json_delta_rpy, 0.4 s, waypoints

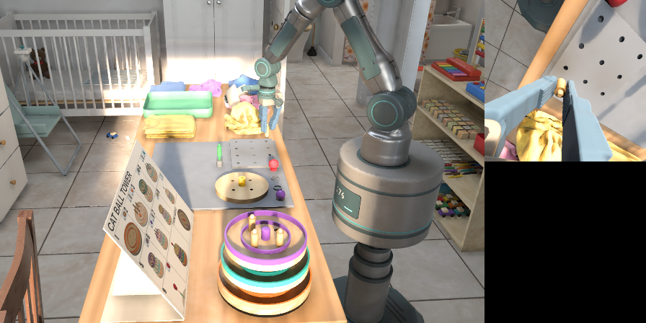R 276 -409 93, 0 -1 -100, 100 1 0, 16. Base. Camera 977 1077 823, -33 -82 -47, -93 37 1

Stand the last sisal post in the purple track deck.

{"arm": {"position": {"x": 59.6, "y": 140.7, "z": 34.4}, "rotation": {"roll": 0.4, "pitch": 0.1, "yaw": 0.0}, "grip": 0.14}}
